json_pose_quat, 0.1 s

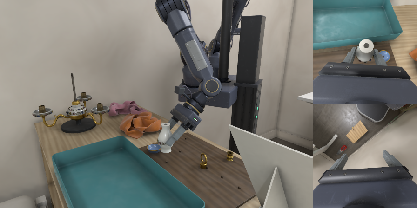R 41 -439 346, 0 0 -100, 87 50 0, 110. L -34 644 102, 44 57 -70, 79 -61 0, 54. Base. Camera -373 1233 430, 51 -81 -29, -85 -53 -2
{"right": {"position": [0.041, -0.439, 0.346], "rotation": [0.001, 0.500, 0.866, 0.000], "gripper": 0.110}, "left": {"position": [-0.034, 0.644, 0.102], "rotation": [0.171, -0.827, -0.405, -0.350], "gripper": 0.054}, "base": [0.000, 0.000, 0.000]}

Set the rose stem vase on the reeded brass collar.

{"right": {"position": [0.042, -0.439, 0.346], "rotation": [0.000, 0.500, 0.866, 0.000]}, "left": {"position": [-0.024, 0.642, 0.155], "rotation": [0.167, -0.832, -0.394, -0.354], "gripper": 0.044}}
